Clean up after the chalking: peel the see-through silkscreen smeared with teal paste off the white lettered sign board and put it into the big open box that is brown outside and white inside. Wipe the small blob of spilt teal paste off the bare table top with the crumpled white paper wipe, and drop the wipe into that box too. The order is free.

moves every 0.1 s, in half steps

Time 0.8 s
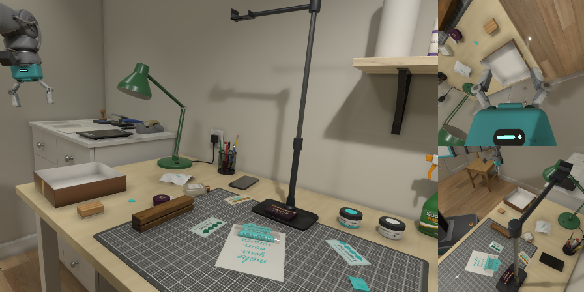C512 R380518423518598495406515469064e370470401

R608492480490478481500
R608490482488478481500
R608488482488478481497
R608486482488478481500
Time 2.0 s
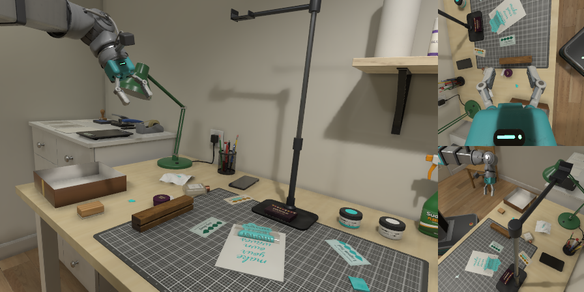C512 R451509412558579483441527424053e413470396

R608474482482482482500
R606474482480482482500
R606474484479484484497
R606472484479484484500
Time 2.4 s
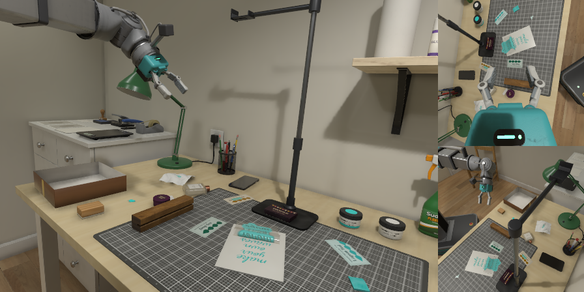C512 R475504408570569480455521413050e428470395

R606472484479484484500
R606470484477484484500
R606470484477486484497
R604470484477488484500
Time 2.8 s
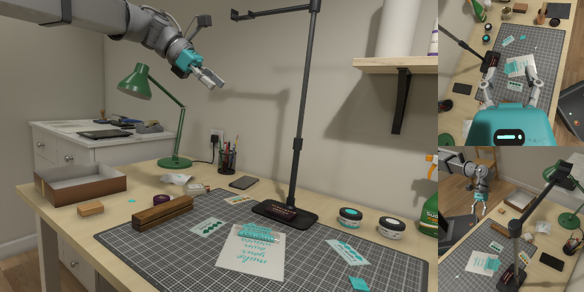C512 R498498404579557478466510406047e444470393

R604470484475488484500
R586474486479490486500
R557480491487492491500
R530486497
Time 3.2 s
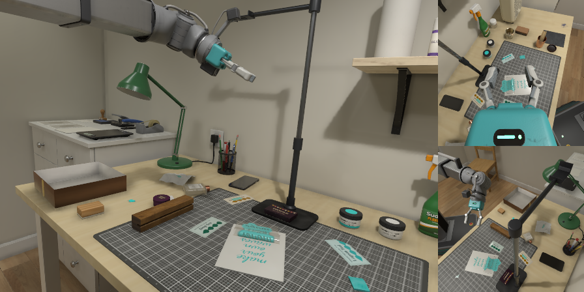C512 R514493401585548477473500404047e457470392

R510494499498498498500
R502498500
hold
hold
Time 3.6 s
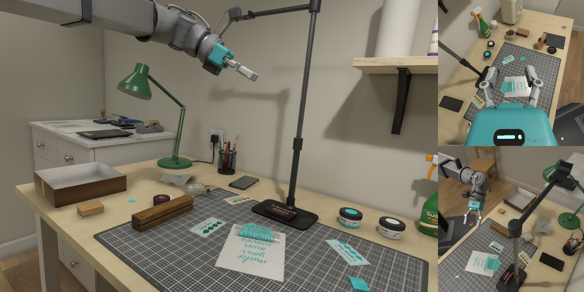C512 R515493401585547477474500404047e458470392

R500502500
R500508500e500508500
R500516500e500518500
R500522500e500524500
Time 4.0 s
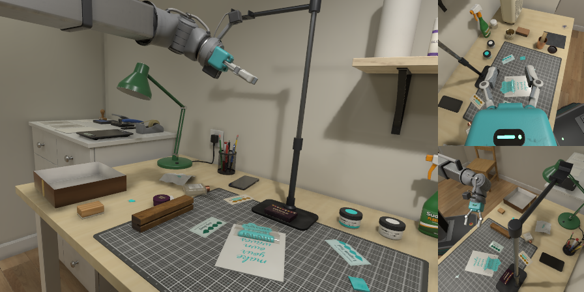C512 R515495401585547477474500404047e459472392

R500528500e500530500
R500536500e500536500
R500544500e502540500
R500550500e502544500
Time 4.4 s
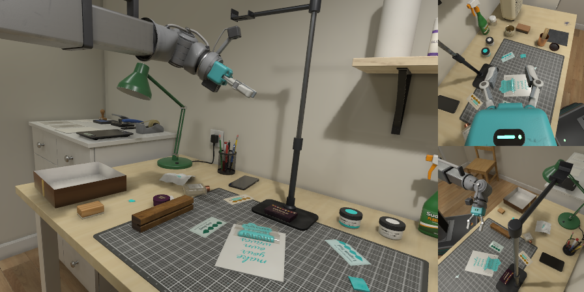C512 R515504401585547477474500404047e459479392

R500556500e504544500
R500552500e502544500
R500550500e500544500
R500550500e500544500
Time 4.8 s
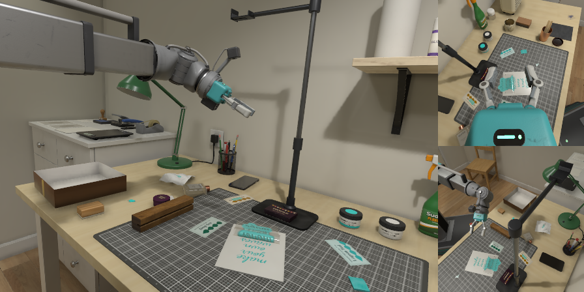C512 R515514401584549477474500404047e459489392

R500550500e500544500
R500548500e500544500
R500550500e500544500
R500552500e500544500
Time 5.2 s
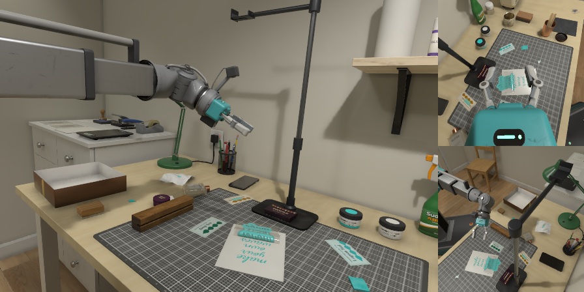C512 R515524401584549477474500404047e459499392

R500552500e500544500
R500550500e500544500
R500548500e500544500
R500548500e500544500
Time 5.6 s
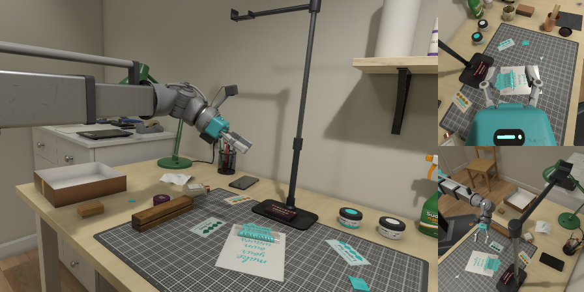C512 R515534401584549477474500404047e459509392

R500548500e500544500
R500550500e500544500
R500550500e500544500
R500550500e500544500
